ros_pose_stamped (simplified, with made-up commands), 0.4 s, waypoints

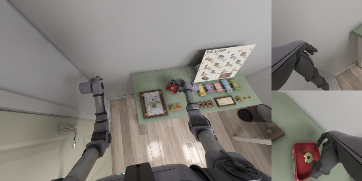R 531 -463 51, 0 0 -100, 99 17 0, 28, tips 15 17 109, 24 76 110, 5 43 74, -11 40 66, -27 38 59. L 580 240 196, 0 0 -100, -100 0 0, 96, tips 15 12 123, 26 -105 124, 5 -106 125, -16 -106 122, -40 -102 103. Base. Camera 215 -9 905, 36 -6 -93, -15 -99 0
right_pose: {position: {x: 0.5310, y: -0.4635, z: 0.0505}, orientation: {x: 0.645, y: 0.764, z: 0.001, w: 0.002}}
right_gripper: {position: 0.0276}
right_thumb: {thumb_x: 0.0151, thumb_y: 0.0169, thumb_z: 0.1086}
right_index: {index_x: 0.0236, index_y: 0.0759, index_z: 0.1098}
right_middle: {middle_x: 0.0050, middle_y: 0.0430, middle_z: 0.0737}
right_ring: {ring_x: -0.0113, ring_y: 0.0403, ring_z: 0.0657}
right_little: {little_x: -0.0270, little_y: 0.0376, little_z: 0.0592}
left_pose: {position: {x: 0.5801, y: 0.2402, z: 0.1956}, orientation: {x: 0.707, y: -0.707, z: 0.000, w: 0.000}}
left_gripper: {position: 0.0960}
left_thumb: {thumb_x: 0.0150, thumb_y: 0.0120, thumb_z: 0.1231}
left_index: {index_x: 0.0259, index_y: -0.1054, index_z: 0.1244}
left_middle: {middle_x: 0.0050, middle_y: -0.1062, middle_z: 0.1253}
left_ring: {ring_x: -0.0161, ring_y: -0.1063, ring_z: 0.1217}
left_little: {little_x: -0.0397, little_y: -0.1020, little_z: 0.1032}
base: {forward: 0.0000, left: 0.0000, turn_left: 0.000}

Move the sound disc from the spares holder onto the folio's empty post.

right_pose: {position: {x: 0.4049, y: -0.4195, z: 0.0598}, orientation: {x: 0.461, y: 0.887, z: 0.001, w: -0.001}}
right_gripper: {position: 0.0279}
right_thumb: {thumb_x: 0.0152, thumb_y: 0.0165, thumb_z: 0.1086}
right_index: {index_x: 0.0232, index_y: 0.0752, index_z: 0.1097}
right_middle: {middle_x: 0.0050, middle_y: 0.0431, middle_z: 0.0738}
right_ring: {ring_x: -0.0115, ring_y: 0.0402, ring_z: 0.0652}
right_little: {little_x: -0.0273, little_y: 0.0374, little_z: 0.0585}
